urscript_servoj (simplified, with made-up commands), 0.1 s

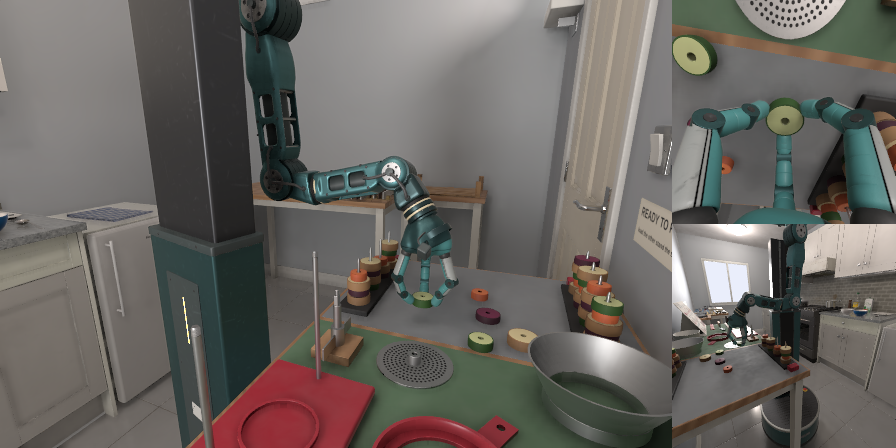R joints 77 -3 105 -14 -64 -159, 136 -343 920, 0 0 -100, 11 99 0, 37, tips 0 -26 152, 24 14 152, -22 13 152. Torso joints 840. Base. Camera -469 -625 1231, 75 62 -25, 64 -77 -2
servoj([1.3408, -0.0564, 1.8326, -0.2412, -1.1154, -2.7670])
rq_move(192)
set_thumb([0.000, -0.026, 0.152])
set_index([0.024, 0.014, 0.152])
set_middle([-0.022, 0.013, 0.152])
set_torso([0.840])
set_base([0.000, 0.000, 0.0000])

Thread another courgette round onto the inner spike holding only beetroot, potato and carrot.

servoj([1.1995, -0.1266, 2.0180, -0.3162, -1.2673, -2.6603])
rq_move(217)
set_thumb([0.000, -0.018, 0.149])
set_index([0.014, 0.008, 0.148])
set_middle([-0.011, 0.007, 0.147])
